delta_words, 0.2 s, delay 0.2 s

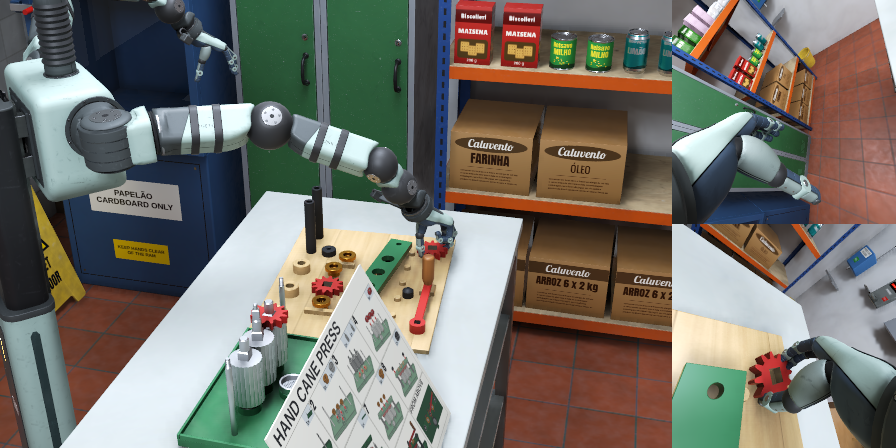R 180 989 1751, 1 100 0, 85 -1 53, 43, tips 13 10 105, 20 66 105, 5 64 105, -8 34 54. L -314 766 2250, 0 100 0, -87 0 -50, 81, tips 13 10 103, 18 -89 104, 3 -89 105, -11 -90 102. Base. Camera 1013, -1 47 88, 100 3 0

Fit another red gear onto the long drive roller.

R right 1 up 1 close 16t500516498i500491499m500490498r500500495 L right 0 tipaway 0 B500500500
